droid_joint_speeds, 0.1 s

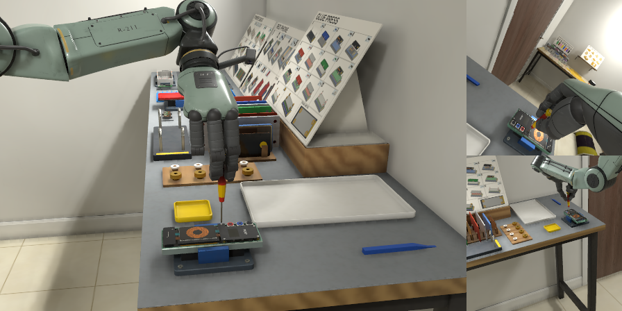R joints 2 25 73 -45 -109 98, 597 -173 138, -4 -13 -99, -36 -92 14, 1, tips 21 45 148, 31 67 150, 8 63 149, -14 51 70. Torso joints 824. Base. Camera 245 -787 425, 49 80 -35, 85 -52 0

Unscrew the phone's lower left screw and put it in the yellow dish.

[0.01, -0.62, 0.93, 0.03, 0.84, -1.28, 1.00, 0.000, 0.000, 0.000, 0.000, 0.000, 0.000, 0.000, 0.000, 0.000, 0.000, 0.000, 0.000, 0.000, 0.000, 0.000, 0.00]
